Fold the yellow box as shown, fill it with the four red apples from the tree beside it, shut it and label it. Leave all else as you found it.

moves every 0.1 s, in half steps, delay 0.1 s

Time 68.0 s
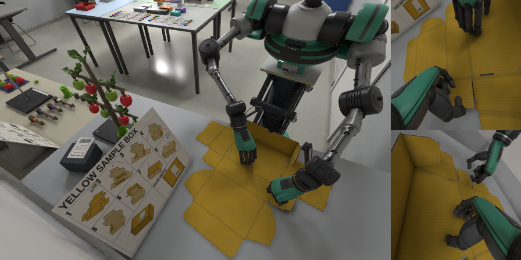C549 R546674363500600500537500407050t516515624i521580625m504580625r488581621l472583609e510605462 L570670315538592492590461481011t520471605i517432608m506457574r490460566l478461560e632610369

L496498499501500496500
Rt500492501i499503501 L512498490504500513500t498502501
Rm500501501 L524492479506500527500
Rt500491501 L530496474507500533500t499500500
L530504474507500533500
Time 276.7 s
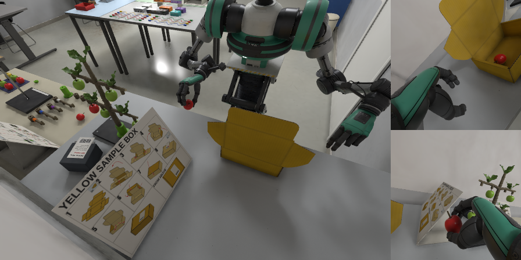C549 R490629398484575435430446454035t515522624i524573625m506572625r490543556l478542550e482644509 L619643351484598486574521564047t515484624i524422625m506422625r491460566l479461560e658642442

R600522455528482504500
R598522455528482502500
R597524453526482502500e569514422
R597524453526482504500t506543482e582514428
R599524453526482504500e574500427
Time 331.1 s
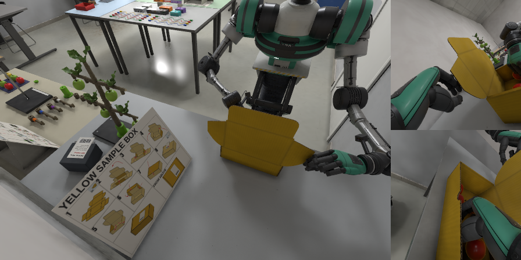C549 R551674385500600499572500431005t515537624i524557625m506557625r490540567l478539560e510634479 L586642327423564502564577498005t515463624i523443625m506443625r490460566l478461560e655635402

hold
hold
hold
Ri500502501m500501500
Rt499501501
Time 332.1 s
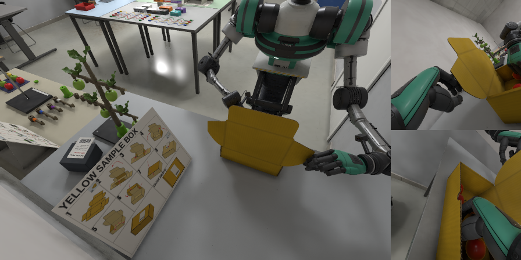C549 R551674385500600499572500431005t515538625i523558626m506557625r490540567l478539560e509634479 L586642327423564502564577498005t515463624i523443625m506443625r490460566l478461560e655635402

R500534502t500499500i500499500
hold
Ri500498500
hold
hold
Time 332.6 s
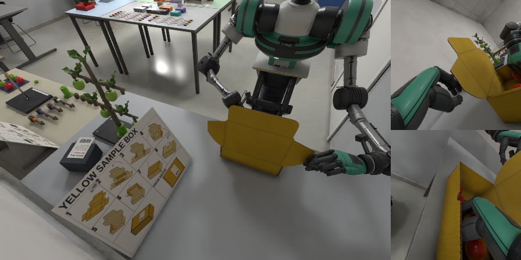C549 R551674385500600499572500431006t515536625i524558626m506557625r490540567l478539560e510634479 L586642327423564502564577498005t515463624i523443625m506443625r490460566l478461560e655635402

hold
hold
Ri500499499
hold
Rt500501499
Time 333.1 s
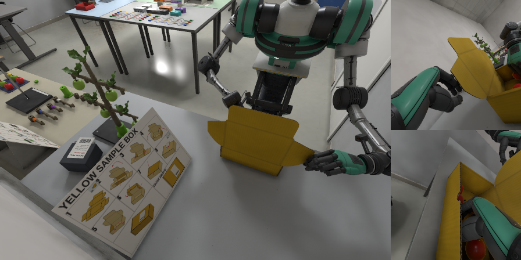C549 R551674385500600499572500431006t515536625i524557626m506557625r490540567l478539560e510634479 L586642327423564502564577498005t515463624i523443625m506443625r490460566l478461560e655635402

hold
Ri500501501
Rt500499500
Rt500506499i500499500m500497499r500500498l501500499 L501504508
Rt501513496i499496498m500495497r500500497l501500497 L508504540500498500500
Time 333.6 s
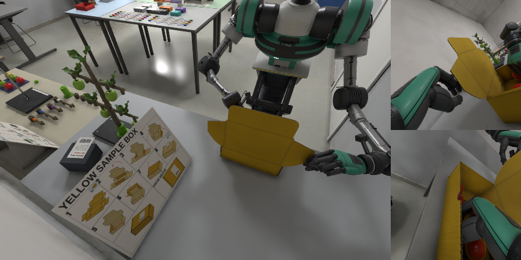C549 R551674385500600499572500431005t515536624i523555625m506557625r490540567l478539560e510634479 L586642327423564502564577498005t515463624i523443625m506443625r490460566l478461560e655635402

Rt502518494i499494497m500493496 L509504568
Rt502516495i499495498m500495498r500500497l501500497 L497504581i501500500
Rr500500497l501500497 L480502574
Rr500500497 L459504564502498500500i501499501e506528554
Rr500500497l500500498 L451504551502492500500i501496502e511522546
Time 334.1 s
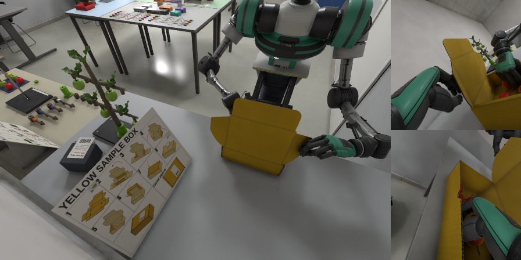C549 R551675385500600499572499431000t516543622i523552623m506551622r490540562l479539556e510634480 L586642343423564500564577499003t515463624i523446624m506443625r490460566l478461560e659646417

Rt501507498i500499500m499499500r500500497l500500498 L456504534502480500500i502495502e513522549
Rt500505499i500500501m499500500l500500498 L465504517502470500500i502495501e518520551
Rt500504499r500501497l500501498 L470504509500466500500i501495501e522514550
Rt500503500i500501501m500501501 L472506508500464500500e525510545
Rt500502500i500502501l500501499 L473506506500464500500m500498501e520510542
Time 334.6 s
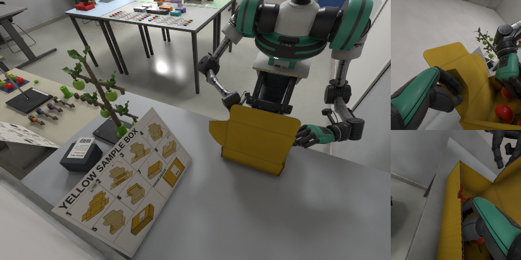C549 R551675385501600499572499431000t516543622i523551623m505552623r491540558l479540553e510634480 L577642352425565485563576513005t515463624i524443625m506444625r490460566l478461560e664651430

Rt500500501m501502501r499502499l500501499 L473506502500464500500e506510539
Rt500499501i501503501r499502500l500501500 L476504500500466500500e496508536
Rt500497501m500502501r499501501l500500501 L480502499500472500500m501499500e493506529
Ri501504501m500502501r500500503l500499502 L488502498500484500500i500499501e494504515
Rt499496501m500503501r500499503l501499503 L495504495
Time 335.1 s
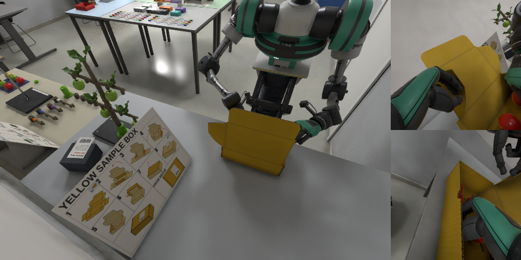C549 R551675385501600499572499431000t516543622i523552623m506553624r490542557l478541552e510634480 L572642353433564463556577531006t515463624i524442626m506443626r490460566l478461560e666653440

Rt500497502m500502501r500499503l501499503 Li500499501
Rt500501500i500501501m500501500l501500501 Lm499501500
Rt500504500i500500501m500499500r500501499l500501499 Li501500500
Rr500501497l500501498 Li500500499
R498516502t500502500m500499500l500501498 L501504496500506500500
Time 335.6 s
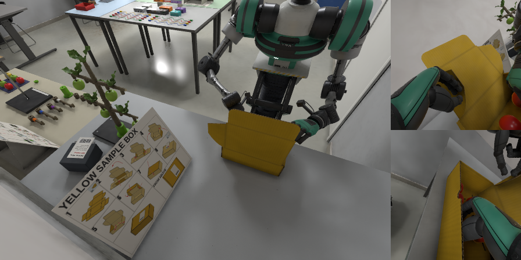C549 R551675385501600499572499431000t516543622i523552624m506553624r490542560l479540554e510634480 L571642353434564461556577532005t515463624i524443626m506443625r490460566l478461560e665654440

R498482502502498502500t500501500i500502500m500501500r500501497l500501498 L511504496500518500500
R500444502t500498501i500502501r500500499 L521504497500530500500
R500412498500498500500t500493502i501503501m500504502r500498506l501498505 L526500500500534500500
R502406500r500498506l501498505 L526498502500534500500
R502408500 L524498502500534500500
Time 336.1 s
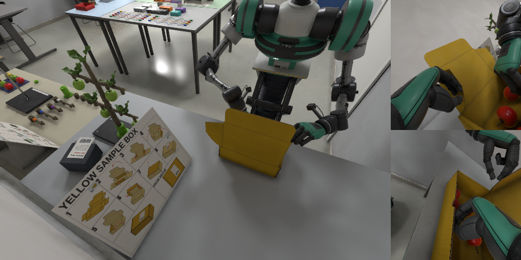C549 R551664385500600500573500432000t515541623i523555625m506555624r490541559l478541553e507632478 L575643353428564474561577521005t515463624i524443625m506443625r490460566l478461560e674650432

R491422503497500495500r500500502l500500502 L528500500502534500500
R470452509488500486500r500500502l500500502 L541500496502534500500i500499501
R452478519479502478500r500500502 L552498506500530500500i500500501
R444488521476504474500r500500502l500500502 L555498535500520500500i500501500
R444488521476504474500 L535500558501510494500
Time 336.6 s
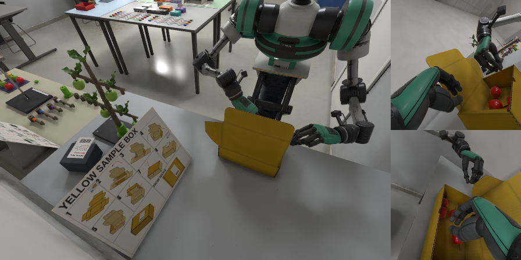C549 R545647387511599489572485432005t515537625i524556625m506557626r490540565l479539559e502629487 L586642355423564498564577501005t515463624i524442626m506444625r490460566l478461560e679646425

R444488521476504474500 L491500559501502478500
R444490521476504474500 L451502553501500466500
R442492519475504476500 L436502548500500460500
R445494518475504476500 L434500546500500460500
R446492520476504474500 L436498547500500462500
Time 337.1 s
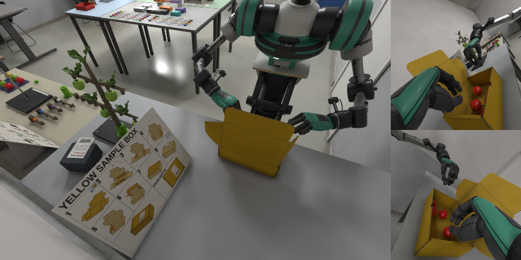C549 R531643392532588466563453438005t515537625i524556625m506557626r490540566l478539560e503631504 L579643370442581500581558500005t515463624i524443625m506444625r490460566l478461560e684642420

R446492520476504474500 L436500545500502464500
R446492520475504476500 L437504539497508465500
R445492514477504476500 L440510531497516469500
R441494499481504479500 L441514525497522471500
R437494478488502486500 L442516521496526473500
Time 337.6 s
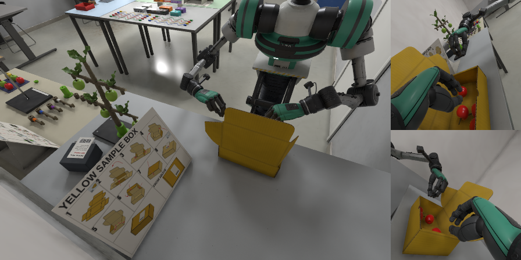C549 R517639396548569446547428449005t515537625i524556625m506557626r490540566l478539560e509638508 L564645380471596502595530491005t515463624i524443625m506444625r490460566l478461560e668637406

R431494453 L442518519496528475500
R429496436498500500500 L453528517497524479500
R433498427 L474556508498514488500
R442502420 L494580501
R453504414 L502590500
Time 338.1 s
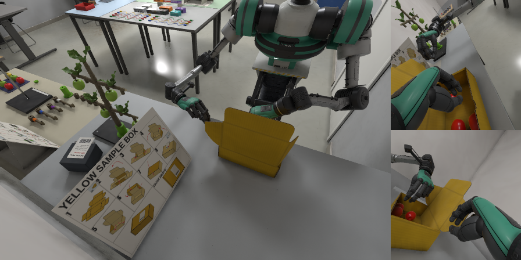C549 R500638383552564443543423453005t515537625i524556625m506557626r490540566l478539560e506634490 L553653384489599503595512472005t515463624i524443625m506444625r490460566l478461560e655634400

R476506419 L502584500
R512510447e505478456 L502572500
R539512474502502502500 L500558500
R551512488 L500548502
R546510491 L502538502
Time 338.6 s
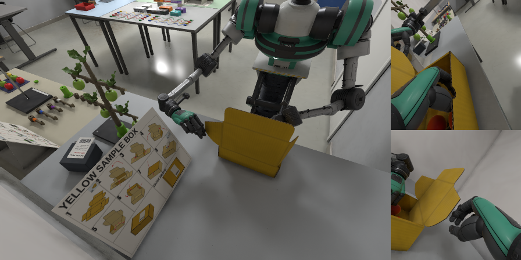C549 R497640366551564443543423452005t515537625i524556625m506557626r490540566l478539560e506626471 L553674384489599503595512472005t515463624i524443625m506444625r490460566l478461560e657639406

R525506494 L504528503t499501501
hold
L498526502502500500500
Lt499505502
L499528504
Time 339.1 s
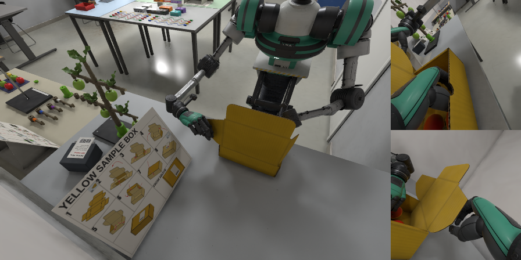C549 R504641365551564443543424452005t515537625i524556625m506557626r490540566l478539560e508629473 L553675384488599503595512472002t516460623i524443625m506444625r490460566l478461560e657639406

Lt498505502
Lt499506502
R495504495
R493504495 Lt499507502
hold
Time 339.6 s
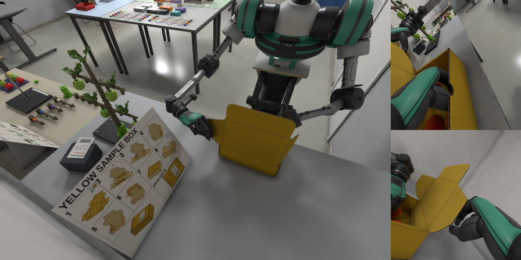C549 R504641365551564443543424452005t515537625i524556625m506557626r490540566l478539560e508629472 L553675384488599503595513472002t515461624i524443625m506444625r490460566l478461560e657639406

Lt499508502
hold
Lt498509503
hold
hold
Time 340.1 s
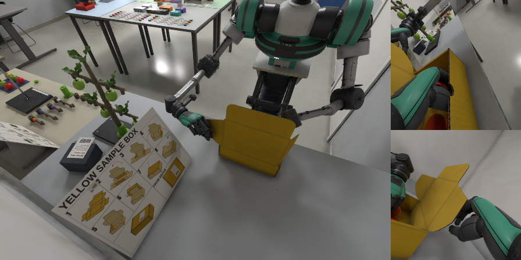C549 R503641365551564443543423452005t515537625i524556625m506557626r490540566l478539560e508629472 L553675384488599503595513472003t515462624i524443625m506444625r490460566l478461560e657639406

Lt498509502
Lt499510502
hold
hold
hold
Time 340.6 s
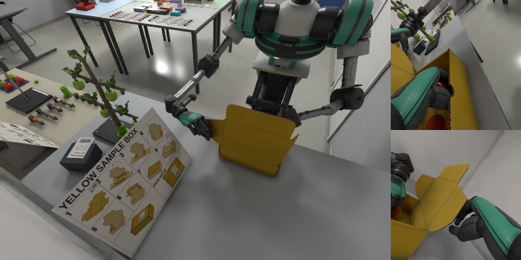C549 R503641365551564443543423452005t515537625i524556625m506557626r490540566l478539560e508629472 L553675384488599503595513472003t515462625i524443625m506444625r490460566l478461560e656639406

Lt499510501
hold
Lt499511502
hold
hold
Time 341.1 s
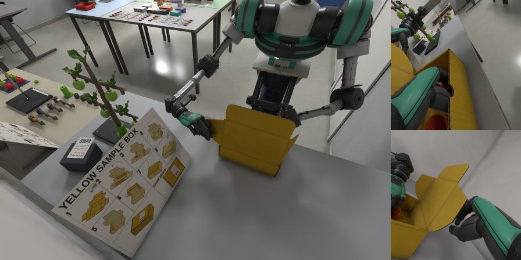C549 R503641365551564443543423452005t515537625i524556625m506557626r490540566l478539560e508629472 L553675384488599503595513472004t515463624i524443625m506444625r490460566l478461560e656639406

hold
hold
R498502528500506500500 Lt498511503
R505502559500510500500
R528502565
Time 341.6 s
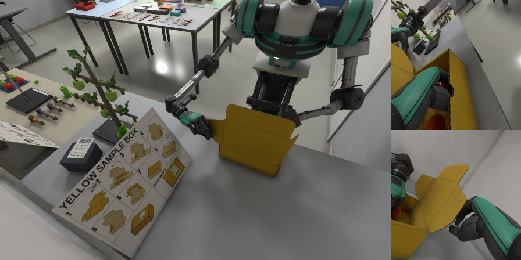C549 R503642369549565441542424451005t515537625i524557625m506557626r490540566l478539560e508633481 L553675384488599503595513472004t516462624i524443625m506444625r490460566l478461560e656639406

R557500550500502498500 Lt498512502
R575502522i500501500
R581504503500502498500e519520535
R564502490500514500500
R543502487500528500500i501505502
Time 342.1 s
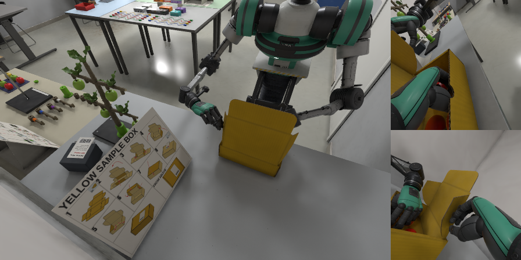C549 R519642378546565439539424449004t515537625i523554624m506557626r490540566l478539560e512640496 L553675384488599503595513472005t515463624i524443625m506444625r490460566l478461560e656639406

R530502487498534500500i501505502
R527504484498536500500
R523504481500538500500
R519502481500538500500m501501500
R519502483498534500500
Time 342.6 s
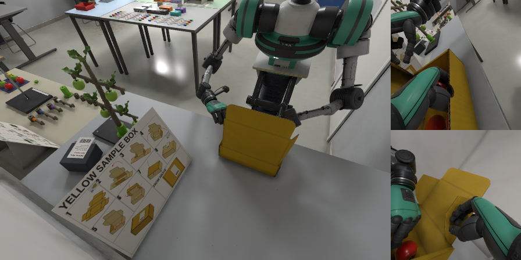C549 R526642375527565429523424439005t515536625i524558626m506556625r490540566l478539560e516642504 L553675385488599503595513472005t515463624i524443625m506444625r490460566l478461560e656639406

R519500485498530500500
R510500487500520500500e549530496
R502502490e521514495
Ri500502500e502502498 Lt499511503
hold
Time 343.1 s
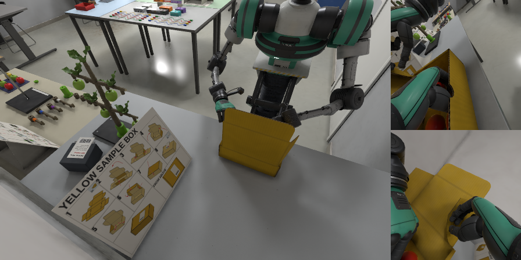C549 R529641372511564424509423436006t515537625i524557626m507557625r490540566l478539560e523647505 L553675385488599503595513472005t515463624i524443625m506444625r490460566l478461560e656639406

Ri500501500
hold
hold
hold
hold
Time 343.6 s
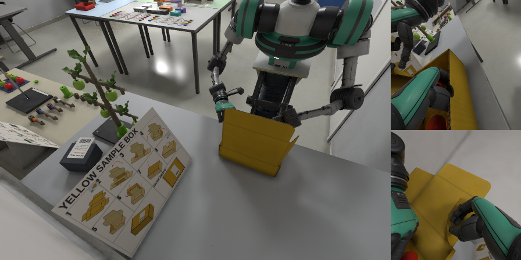C549 R529641372511564424509423436006t515536625i524558625m507557625r490540566l478539560e523647505 L553675384488599503595513472004t515463624i524443625m506444625r490460566l478461560e656639406

Ri501500500
hold
hold
Rm499500500
hold
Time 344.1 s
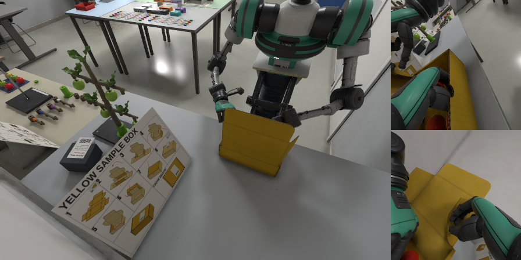C549 R529641372511564424509423436006t515536625i524557625m507557625r490540566l478539560e523647505 L553675384488599503595513472004t515463624i524443625m506444625r490460566l478461560e656639406

hold
hold
R497498504500488500500t500498500i499502500m500501500
R494498511500476500500t500493500i500508500m500508500e405438513
R487498516502472500500t500488500i501516500m500516500e426446508
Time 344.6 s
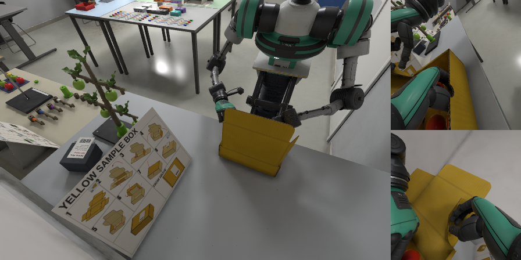C549 R529641372513564425512423437006t515536625i524557625m506557625r490540566l478539560e519644506 L553675384488599503595513472004t515463624i524443625m506444625r490460566l478461560e656639406

R489498518502468498500t500484500i500523499m500523499e476480500
R493480519500462498500t500482500i500527498m500526498
R493456519500462498500t500481500i498528497m500528497
R489430520500466500500t500481500i497528496m500524498
R487408520500470500500t500486500i498518498m500509501
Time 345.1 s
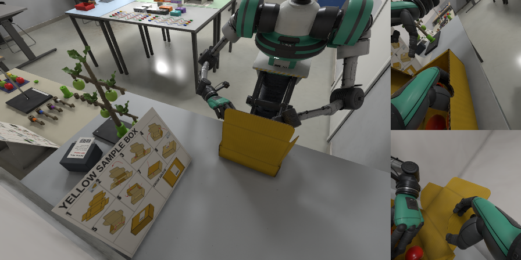C549 R528636379536564432530423443059t515514625i524588624m506588623r490540566l478539560e509637505 L553675384488599503595513472004t515463624i524443625m506444625r490460566l478461560e656639406

R490404515500480498500i500499502 Lt499511502
R494420497496498497500i502490504m500494502e475476490
R501442482492514497500i502489503e486486500
R507456471489528494500m500497501e491492505
R510464465487534494500e491488507
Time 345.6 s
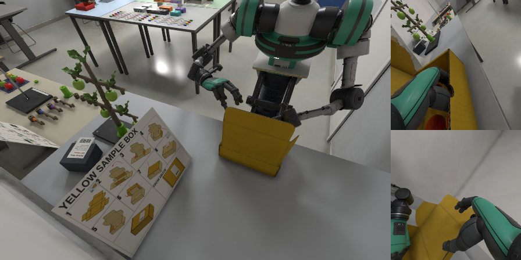C549 R527613380541561432533421449079t515500625i524595625m506595625r490540566l478539560e501630502 L553675384488599503595513472004t515463624i524443625m506444625r490460566l478461560e656639406

R509470467489532494500
R506474473488528496500
R510474473488524496500e510514487
R515472472488524496500
R511476469489526494500
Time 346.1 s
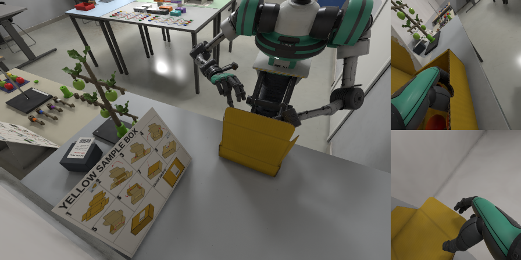C549 R530605373525553419517415450078t515500625i524594625m506594625r490540566l478539560e500628502 L553675384488599503595512472004t515463624i524443625m506444625r490460566l478461560e656639406

R490488450492524497500
R471502429496516499500
R475506441 Lt500511503
R486506471
R495502493500502500500
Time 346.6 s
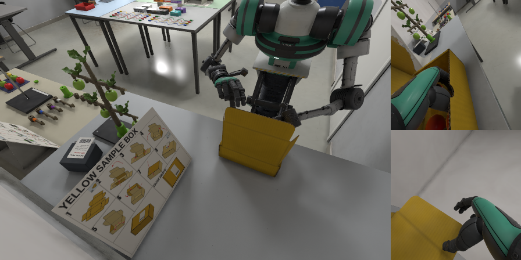C549 R527602360513547413507412454078t515500625i524594625m506594625r490540566l478539560e513639488 L553675384488599503595513472004t515463624i524443625m506444625r490460566l478461560e656639406

hold
hold
R497504495
hold
Lt499511502
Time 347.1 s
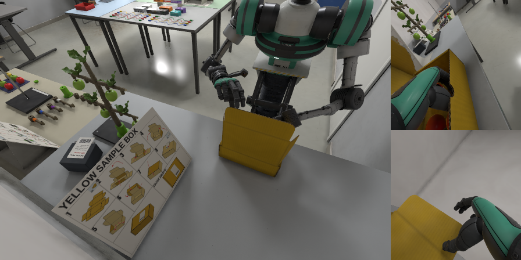C549 R527601360512547412507412454078t515500625i524594625m506594625r490540566l478539560e513639487 L553675384488599503595513472004t515463624i524443625m506444625r490460566l478461560e656639406

R499504496
hold
hold
Lt499511503
hold
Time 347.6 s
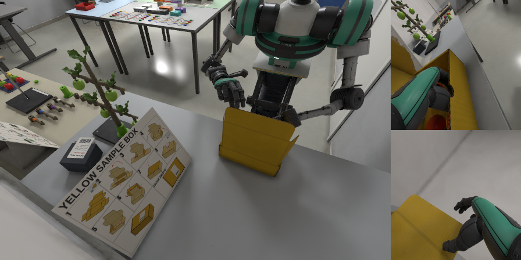C549 R527602360512547412507412454078t515500625i524594625m506594625r490540566l478539560e513639487 L553675384488599503595513472004t515463624i524443625m506444625r490460566l478461560e656639406

hold
hold
R497504495 Lt499512502
hold
hold
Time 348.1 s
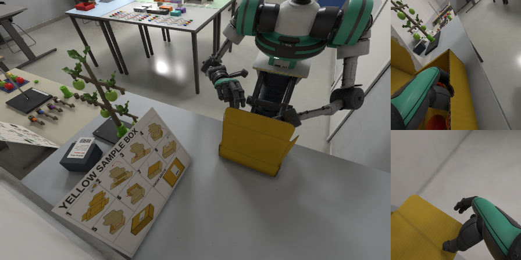C549 R527602360512547412507412454078t515500625i524594625m506594625r490540566l478539560e513639487 L553675384488599503595513472004t515463625i524443625m506444625r490460566l478461560e656639406

hold
hold
hold
hold
hold
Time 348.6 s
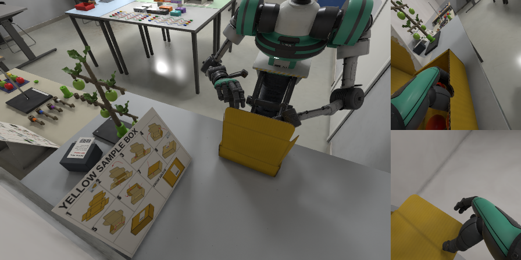C549 R527602360512547412507412454078t515500625i524594625m506594625r490540566l478539560e513639487 L553675384488599503595513472004t515463624i524443625m506444625r490460566l478461560e656639406

hold
hold
R504530501
R511556506
R518550527
R525526547
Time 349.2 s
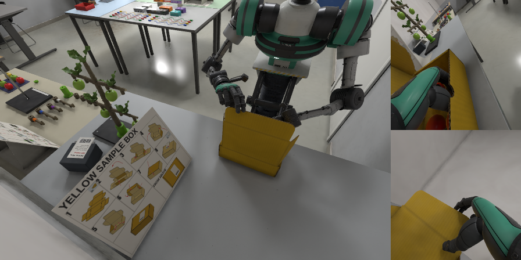C549 R529609363512546412507411454079t515500625i524595625m506594625r490540566l478539560e515642493 L553675384488599503595513472004t515463624i524443625m506444625r490460566l478461560e656639406

R530524555i500498501
R530530555i500496501
R528538551502500498500i500493502 Lt499512502
R525546547i500490502
R523554544i500488502
